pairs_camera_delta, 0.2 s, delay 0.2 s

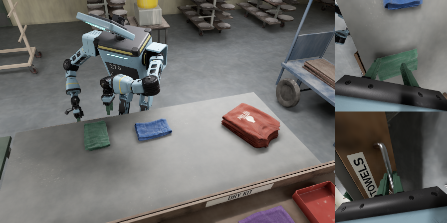R -701 113 1831, 25 95 -19, -20 25 95, 12. L -393 -5 1561, -5 87 49, -8 48 -87, 54. Base. Camera 2004, 3 -75 -66

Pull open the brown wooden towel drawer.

R: position x=-6 y=-9 z=+10 rotation rx=+0.2 ry=-0.6 rz=+0.5 grip=-6 | L: position x=+0 y=-1 z=+0 rotation rx=-0.1 ry=+0.0 rz=+0.0
